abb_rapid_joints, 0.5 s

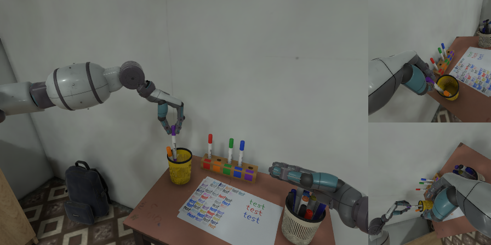R joints 19 30 -3 83 98 -68 40, 640 -245 248, -11 99 0, 81 10 -57, 40, tips 21 28 153, 34 88 155, 9 88 155. L joints 39 38 -39 98 46 -60 16, 693 160 214, -4 -13 -99, -92 39 -1, 5, tips 20 -42 153, 35 -68 156, 8 -68 154. Torso joints 561. Base. Camera 182 -328 595, 68 58 -45, 64 -77 -2
T_ROB_R: MoveAbsJ [18.6,30.3,-3.0,82.8,97.8,-68.4,40.2], vmax, fine, tool0;
T_ROB_R: g_MoveTo 40.0;
T_ROB_R: Set_thumb [21.3,27.6,153.3];
T_ROB_R: Set_index [33.9,87.8,154.9];
T_ROB_R: Set_middle [9.1,88.2,154.6];
T_ROB_L: MoveAbsJ [39.0,38.1,-39.4,97.9,45.6,-60.0,15.8], vmax, fine, tool0;
T_ROB_L: g_MoveTo 5.1;
T_ROB_L: Set_thumb [20.2,-42.2,153.1];
T_ROB_L: Set_index [34.6,-67.8,155.7];
T_ROB_L: Set_middle [8.4,-67.6,154.1];
Set_torso [560.8];
Set_base [0.0,0.0,0.0];

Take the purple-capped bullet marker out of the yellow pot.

T_ROB_R: g_MoveTo 40.5;
T_ROB_R: Set_thumb [21.4,27.8,153.3];
T_ROB_R: Set_index [33.9,88.1,154.9];
T_ROB_R: Set_middle [9.0,88.3,154.6];
T_ROB_L: MoveAbsJ [41.9,39.2,-33.8,101.2,54.5,-67.4,22.7], vmax, fine, tool0;
T_ROB_L: g_MoveTo 0.0;
T_ROB_L: Set_thumb [23.2,-56.2,149.1];
T_ROB_L: Set_index [32.1,-58.2,152.2];
T_ROB_L: Set_middle [8.4,-63.1,152.1];
Set_base [0.0,0.1,0.0];
